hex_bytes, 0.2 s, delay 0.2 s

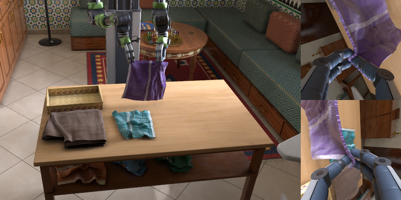R -70 753 1653, 31 65 -69, 14 -75 -64, 0, tips 0 -6 147, 12 7 148, -12 7 148. L 92 754 1676, -13 65 -75, 42 72 55, 0, tips 0 9 146, 12 -5 148, -12 -5 147. Base. Camera 1036, 3 52 85, 100 -5 0

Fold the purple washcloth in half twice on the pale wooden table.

7F97268938198167E0FEC80080080080080080080080080085B8E18847EC7E8820FFF800800800800800800800800800800800800
